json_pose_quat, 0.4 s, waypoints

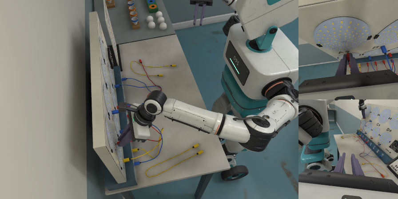R 182 -409 308, 37 79 -50, 91 -42 0, 24. L 694 237 316, 56 0 -83, -1 -100 0, 12. Base. Camera 597 626 1087, -5 -59 -81, -98 18 -8
{"right": {"position": [0.182, -0.409, 0.308], "rotation": [0.269, -0.729, -0.465, -0.425], "gripper": 0.024}, "left": {"position": [0.694, 0.237, 0.316], "rotation": [0.000, -0.956, 0.003, -0.294], "gripper": 0.012}, "base": [0.000, 0.000, 0.000]}

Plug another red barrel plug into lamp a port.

{"left": {"position": [0.709, 0.237, 0.316], "rotation": [0.000, -0.954, 0.003, -0.300], "gripper": 0.000}}
